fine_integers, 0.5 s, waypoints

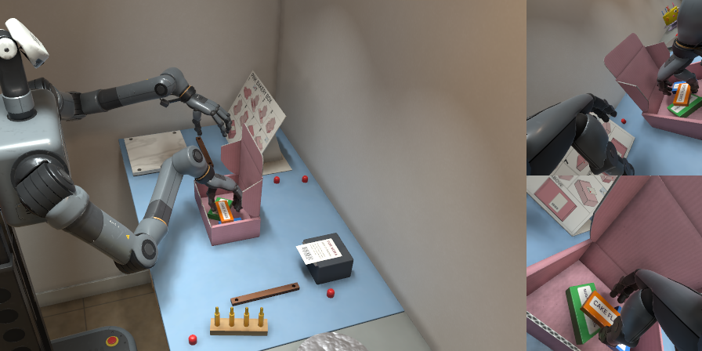R 569 11 917, 0 -14 -99, 100 -4 1, 54, tips 17 12 124, 27 82 125, 6 82 125, -16 82 121. L 600 253 1044, 21 -15 -97, -76 60 -26, 83, tips 16 4 123, 28 -96 125, 6 -97 124, -17 -96 121. Base. Camera 173 -1274 2059, 30 74 -60, 94 -35 4
56883,1127,91668,21916,20993,-1454,5398,1659,1159,12389,2676,8216,12487,560,8199,12471,-1576,8241,12139,60013,25287,104389,-13090,27022,-3486,8349,1646,350,12328,2809,-9621,12485,560,-9676,12448,-1703,-9643,12127,0,0,0

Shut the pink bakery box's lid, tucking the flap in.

52681,-2220,98828,21091,22226,-989,5395,1656,1128,12390,2689,8191,12487,560,8163,12466,-1578,8263,12141,59988,25278,104405,-13077,27040,-3493,8361,1656,350,12331,2770,-9607,12479,560,-9712,12450,-1664,-9619,12123,1,0,-3
